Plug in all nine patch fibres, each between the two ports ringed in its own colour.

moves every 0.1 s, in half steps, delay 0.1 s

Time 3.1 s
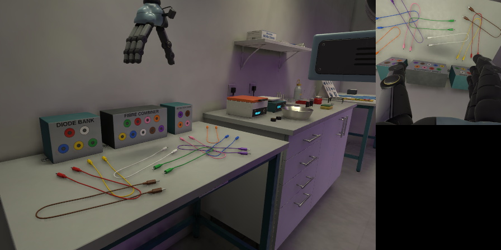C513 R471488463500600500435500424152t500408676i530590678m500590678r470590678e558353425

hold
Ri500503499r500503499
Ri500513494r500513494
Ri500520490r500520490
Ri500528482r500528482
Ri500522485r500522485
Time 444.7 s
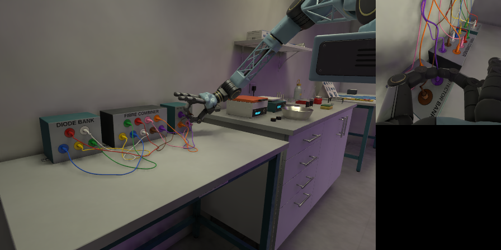C513 R501555531416547474463414465000t500488658i530616664m500506659r470618663e623436507

Ri500492505r500494504
Rt500521485i500496503r500496502
Ri500495503r500498501
Ri500494503m500470476r500504498
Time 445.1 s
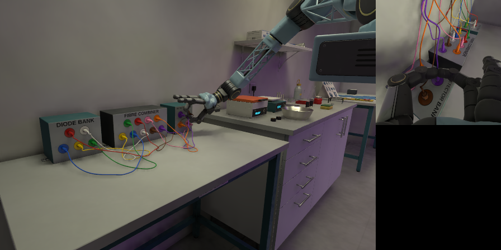C513 R501555531416547474463414465000t500488657i530609669m500506658r470606671e623436507

R491500505t500513490i500499500m500479484r500506496
R500500500t500500497i500512492m500499496r500513491
R503498500500498500500t500489500i500519486m500514501r500515488
R508494503t500487501i500514489m500517502
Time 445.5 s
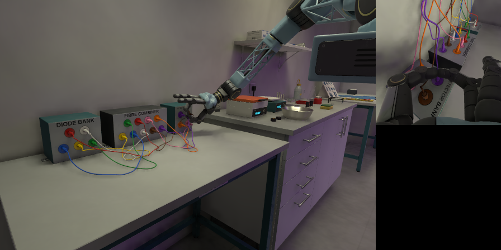C513 R501555531416547474463414465000t500487657i530612667m500507658r470613667e623435507

R518488505i500506495m500517503r500508493
R529482506t500494501i500507494m500508501r500505496e523484496
R537472497i500507494m500502500e533474492
R542464484502500499500m500499500e542458487
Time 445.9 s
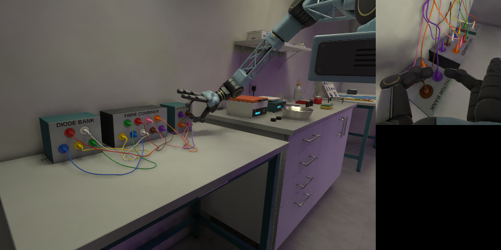C513 R506552532416547474463414465023t500476658i530622660m500523660r470624657e625433506

R545460463509500492500e541432480
R546464446518502484500
R545470433527504473500
R546476431536504465500
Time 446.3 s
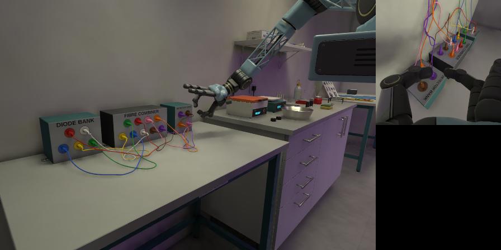C513 R515545524419556480456421458023t500475658i530625657m500522660r470625657e634420502

R538480434539502463500
R535486440538502467500e497416460
R531490444536502468500e509446471
R530494447535502467500e521474482
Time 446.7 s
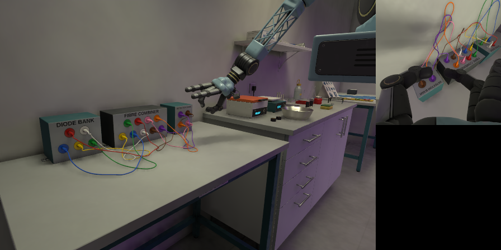C513 R523541513433574498440444442023t500475658i530625657m500522660r470625657e637399493

R526492453535502470500
R527496452535500467500
R526494451539500466500
R524490452536500471500
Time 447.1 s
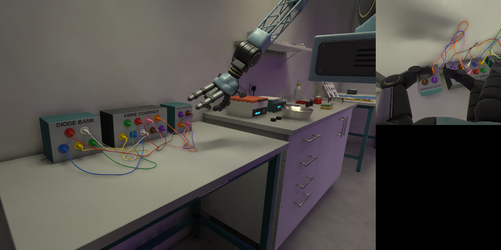C513 R530540501455586522430480432023t500475658i530625657m500522660r470625657e640396491

R524490460524500482500
R522492473512500489500
R517494483505502496500
R508496488
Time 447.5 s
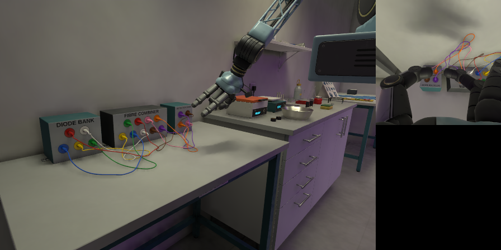C513 R536538494465587535428500430023t500475658i530625657m500522660r470625657e634392490

R503498495500500500500
hold
hold
hold
Rt500497500m500503500
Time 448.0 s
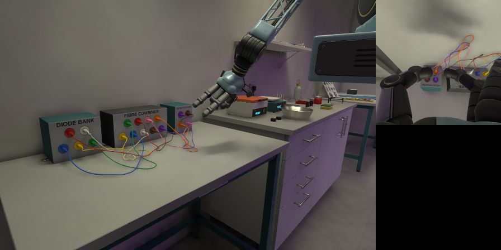C513 R536538493465587536428500430023t500475658i530625657m500522660r470625657e634391489

Rt500493500m500507500
Rt500490500m500510500
Rt500489502m500512502
Rt500488507m500512507
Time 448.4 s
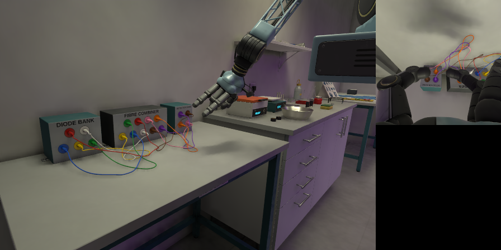C513 R536538493465587536428500430037t500469658i530625657m500529660r470625657e634391489

Rt500489511m500512512
Rt500489515m500507513
Rt500489512m500511511
Rt500489508m500511507
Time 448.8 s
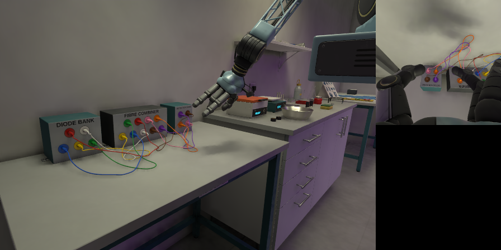C513 R536538493465587536428500430062t500457668i530625657m500542671r470625657e634391489

Rt500489503m500513503
Rt500489500m500512501
Rt500488499m500512500
Rt500487499m500512500
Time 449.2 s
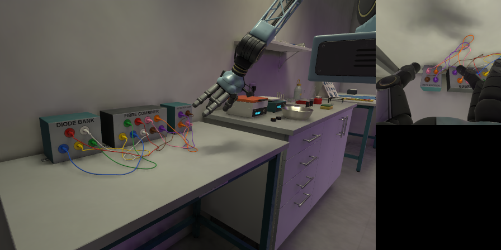C513 R536538493465587536428500430092t500442676i530625657m500557678r470625657e634391489

Rt500487500m500512500
Rt500487500m500512500
Rt500486500m500511500
Rt500489500m500511500
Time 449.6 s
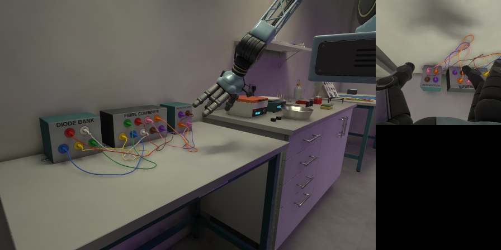C513 R536538493465587536428500430121t500427676i530625657m500572678r470625657e634391489

Rt500488500m500511500
Rt500487500m500512500
Rt500488500m500510500
hold
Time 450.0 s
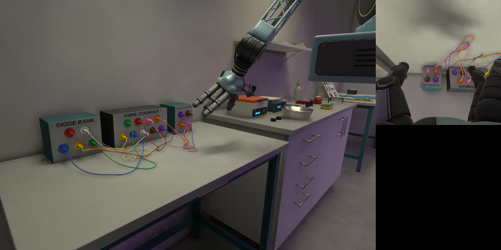C513 R536538493465587536428500430146t500415676i530625657m500585678r470625657e634391489

hold
hold
hold
hold
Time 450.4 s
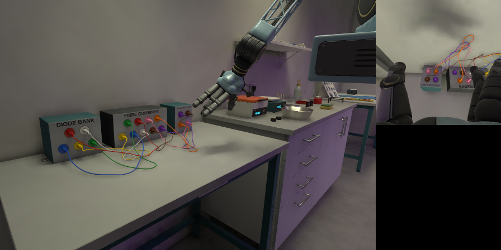C513 R536538493465587536428500430152t500407676i530625657m500591678r470625657e634391489

hold
hold
hold
hold
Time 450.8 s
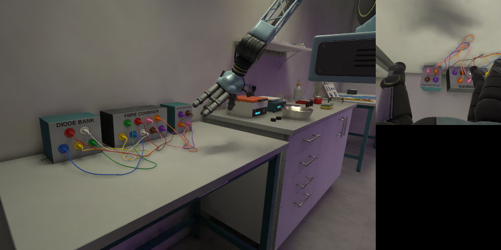C513 R536538493465587536428500430152t500407676i530625657m500591678r470625657e634391489

hold
hold
hold
hold
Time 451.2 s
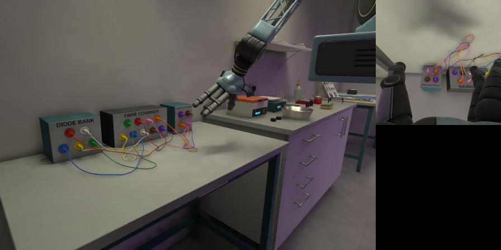C513 R536538493465587536428500430152t500407676i530625657m500591678r470625657e634391489

done
